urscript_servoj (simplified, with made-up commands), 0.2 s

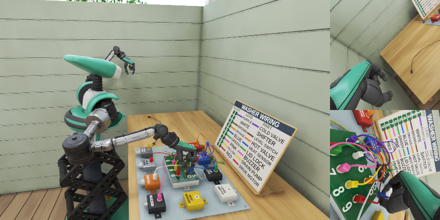R joints 115 134 -97 122 66 -57 -16, 301 -623 83, -1 -46 -89, 100 -2 0, 2, tips 16 35 124, 16 58 125, 7 45 63, -10 43 56, -22 42 51. L joints 133 78 -74 91 109 -102 -8, 423 386 380, 0 -1 -100, -85 52 0, 16, tips 15 -25 124, 16 -68 125, 7 -43 74, -10 -40 65, -21 -39 60. Torso joints 204. Base. Camera -155 -1183 594, 48 82 -32, 86 -51 0
right: servoj([2.0012, 2.3352, -1.6951, 2.1310, 1.1511, -0.9926, -0.2734])
right: rq_move(251)
right: set_thumb([0.016, 0.035, 0.124])
right: set_index([0.016, 0.058, 0.125])
right: set_middle([0.007, 0.045, 0.063])
right: set_ring([-0.010, 0.043, 0.056])
right: set_little([-0.022, 0.042, 0.051])
left: servoj([2.3296, 1.3534, -1.2916, 1.5888, 1.9044, -1.7742, -0.1340])
left: rq_move(213)
left: set_thumb([0.015, -0.025, 0.124])
left: set_index([0.016, -0.068, 0.125])
left: set_middle([0.007, -0.043, 0.074])
left: set_ring([-0.010, -0.040, 0.065])
left: set_little([-0.021, -0.039, 0.060])
set_torso([0.204])
set_base([0.000, 0.000, 0.0000])

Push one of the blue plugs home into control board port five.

right: servoj([2.0221, 2.3459, -1.6903, 2.0866, 1.2893, -0.9783, -0.4476])
right: rq_move(255)
right: set_thumb([0.017, 0.049, 0.119])
right: set_index([0.019, 0.043, 0.119])
right: set_middle([0.007, 0.045, 0.064])
right: set_ring([-0.011, 0.043, 0.056])
right: set_little([-0.021, 0.041, 0.051])
left: servoj([2.3322, 1.3517, -1.2900, 1.5866, 1.9042, -1.7771, -0.1335])
left: rq_move(214)
left: set_thumb([0.016, -0.026, 0.124])
left: set_index([0.015, -0.069, 0.125])
left: set_middle([0.006, -0.043, 0.074])
set_torso([0.203])
set_base([0.000, 0.000, 0.0002])
